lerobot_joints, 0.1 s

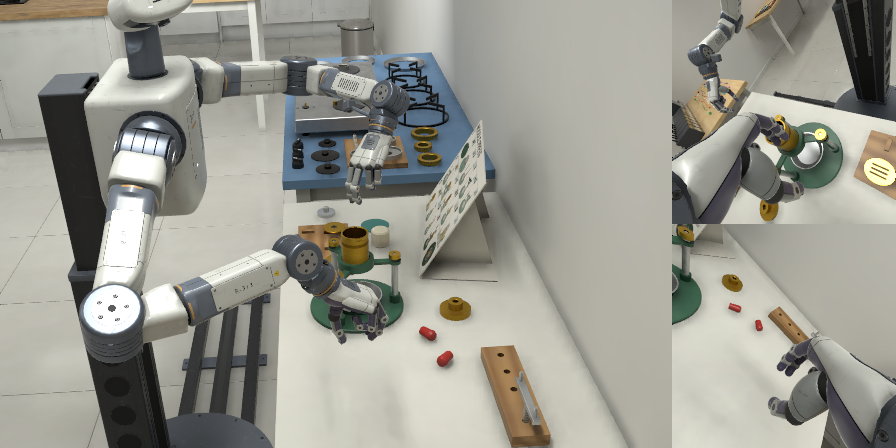R joints -14 65 2 126 50 -59 20, 436 -344 174, 0 0 -100, 97 24 0, 38, tips 15 20 124, 23 73 126, 6 73 125, -10 40 66, -22 40 59. L joints 77 39 -80 92 116 -80 -74, 483 108 253, 0 -1 -100, 55 84 -1, 63, tips 15 -8 125, 24 -86 125, 6 -86 125, -10 -40 66, -21 -39 59. Torso joints 739. Base. Camera 390 -1559 1047, 1 89 -47, 100 -4 -4
{"right_j1.pos": -14.1, "right_j2.pos": 64.8, "right_j3.pos": 2.3, "right_j4.pos": 125.7, "right_j5.pos": 50.5, "right_j6.pos": -58.8, "right_j7.pos": 20.1, "right_grip.pos": 40, "right_thumb_x.pos": 14.7, "right_thumb_y.pos": 19.9, "right_thumb_z.pos": 124.1, "right_index_x.pos": 23.2, "right_index_y.pos": 73.2, "right_index_z.pos": 125.7, "right_middle_x.pos": 6.3, "right_middle_y.pos": 73.3, "right_middle_z.pos": 125.0, "right_ring_x.pos": -9.8, "right_ring_y.pos": 40.0, "right_ring_z.pos": 65.8, "right_little_x.pos": -21.6, "right_little_y.pos": 39.5, "right_little_z.pos": 59.2, "left_j1.pos": 76.9, "left_j2.pos": 39.4, "left_j3.pos": -80.1, "left_j4.pos": 92.0, "left_j5.pos": 115.7, "left_j6.pos": -80.5, "left_j7.pos": -74.3, "left_grip.pos": 65, "left_thumb_x.pos": 15.2, "left_thumb_y.pos": -8.4, "left_thumb_z.pos": 124.8, "left_index_x.pos": 23.7, "left_index_y.pos": -86.0, "left_index_z.pos": 125.5, "left_middle_x.pos": 6.2, "left_middle_y.pos": -86.0, "left_middle_z.pos": 125.5, "left_ring_x.pos": -10.4, "left_ring_y.pos": -39.9, "left_ring_z.pos": 66.0, "left_little_x.pos": -21.2, "left_little_y.pos": -39.0, "left_little_z.pos": 59.5, "t1.pos": 738.8, "forward.pos": 0.0, "left.pos": 0.0, "turn_left.pos": 0.0}

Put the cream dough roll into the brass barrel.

{"right_j1.pos": -14.0, "right_j2.pos": 64.9, "right_j3.pos": 2.2, "right_j4.pos": 125.8, "right_j5.pos": 50.4, "right_j6.pos": -58.9, "right_j7.pos": 20.1, "right_grip.pos": 40, "right_thumb_x.pos": 14.6, "right_thumb_y.pos": 20.1, "right_thumb_z.pos": 124.1, "right_index_x.pos": 23.0, "right_index_y.pos": 73.3, "right_index_z.pos": 125.6, "right_middle_x.pos": 6.3, "right_middle_y.pos": 73.3, "right_middle_z.pos": 125.0, "right_ring_x.pos": -9.8, "right_ring_y.pos": 40.0, "right_ring_z.pos": 65.7, "right_little_x.pos": -21.4, "right_little_y.pos": 39.3, "right_little_z.pos": 58.7, "left_j1.pos": 73.6, "left_j2.pos": 43.9, "left_j3.pos": -79.0, "left_j4.pos": 87.6, "left_j5.pos": 115.3, "left_j6.pos": -82.8, "left_j7.pos": -82.4, "left_grip.pos": 66, "left_thumb_x.pos": 15.3, "left_thumb_y.pos": -7.8, "left_thumb_z.pos": 124.8, "left_index_x.pos": 23.7, "left_index_y.pos": -86.2, "left_index_z.pos": 125.5, "left_middle_x.pos": 6.2, "left_middle_y.pos": -85.9, "left_middle_z.pos": 125.6, "left_ring_x.pos": -10.7, "left_ring_y.pos": -40.0, "left_ring_z.pos": 66.1, "left_little_x.pos": -20.9, "left_little_y.pos": -39.0, "left_little_z.pos": 59.5, "t1.pos": 738.8, "forward.pos": 0.0, "left.pos": -0.1, "turn_left.pos": 0.0}
